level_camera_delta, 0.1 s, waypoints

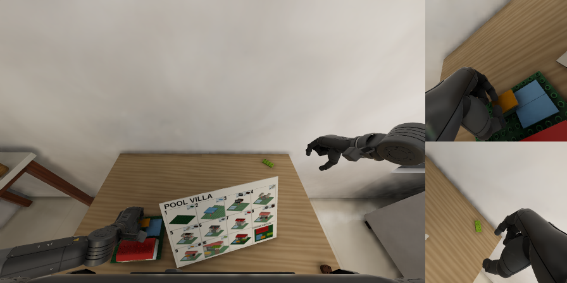R 370 418 299, 0 100 0, -26 0 97, 32, tips 15 15 125, 15 79 126, 6 44 75, -10 40 66, -22 39 59. L -313 692 164, 0 100 0, 7 0 -100, 2, tips 17 -33 107, 19 -56 108, 6 -43 74, -10 -40 66, -21 -39 60. Base. Head 0 47. Camera 729, 0 73 68, 100 0 0

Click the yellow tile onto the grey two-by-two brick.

R500500500500500500499t500500500i500499500m500500500r500499500l500500499 L500504499499501500499t500496500i500504500m500499500r500500500l500500500 B500501500 E502499
